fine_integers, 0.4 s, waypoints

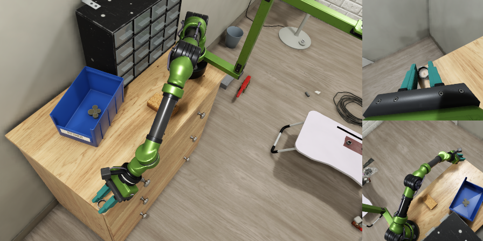R 684 137 23, 70 -24 -67, -32 -95 0, 29. Camera 822 392 885, -52 -23 -82, -56 82 13
68368,13737,2348,27199,-4431,12054,2871

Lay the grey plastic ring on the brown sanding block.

61254,13104,5945,26671,-5814,11724,0
